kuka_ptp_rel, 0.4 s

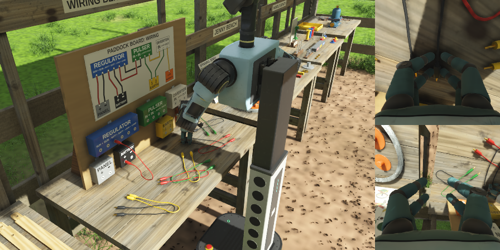R joints -41 51 36 133 61 -97 -84, 296 -401 239, 7 2 -100, -17 99 0, 36, tips 19 -26 131, 19 26 131, -19 26 131, -19 -26 131. L joints 29 -1 -65 64 25 -80 -8, 387 -35 15, 2 1 -100, -42 91 0, 10, tips 19 13 131, 19 -13 131, -19 -14 131, -19 13 132. Torso joints 859. Base. Camera -492 1227 992, 49 -72 -49, -83 -56 -2

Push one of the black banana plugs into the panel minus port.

R: PTP_REL {A1 0.01, A2 0.01, A3 0.01, A4 0.05, A5 0.01, A6 -0.04, A7 0.05}
R: GRIP(36.4)
L: PTP_REL {A1 0.00, A2 -0.15, A3 -0.03, A4 -0.53, A5 -0.02, A6 0.39, A7 -0.11}
L: GRIP(0.0)
L: SET_thumb({thumb_x 0.2, thumb_y -16.5, thumb_z -9.5})
L: SET_index({index_x 0.0, index_y 26.4, index_z -15.6})
L: SET_middle({middle_x 0.0, middle_y 26.9, middle_z -16.0})
L: SET_ring({ring_x 0.0, ring_y -26.4, ring_z -17.0})
